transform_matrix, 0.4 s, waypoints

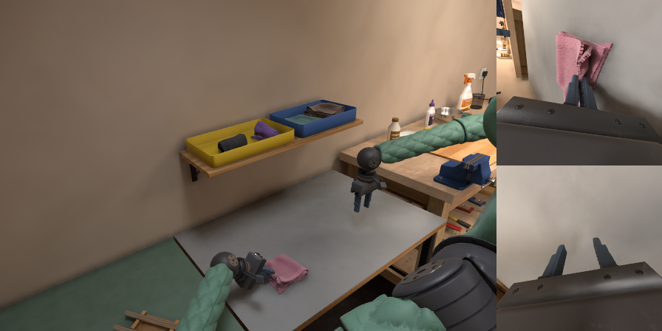R 619 -293 114, 0 7 -100, 0 100 7, 51. L 633 172 33, -2 -80 -60, 2 60 -80, 5. Camera -49 678 856, 75 -50 -43, -57 -82 -6
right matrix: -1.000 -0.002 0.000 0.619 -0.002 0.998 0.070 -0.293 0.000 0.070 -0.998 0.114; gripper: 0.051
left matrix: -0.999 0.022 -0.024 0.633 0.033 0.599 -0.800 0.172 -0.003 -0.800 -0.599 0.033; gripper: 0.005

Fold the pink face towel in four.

right matrix: -1.000 -0.002 0.000 0.619 -0.002 0.997 0.071 -0.293 0.000 0.071 -0.997 0.114
left matrix: -0.999 0.022 -0.024 0.633 0.033 0.598 -0.801 0.171 -0.003 -0.801 -0.598 0.036; gripper: 0.015
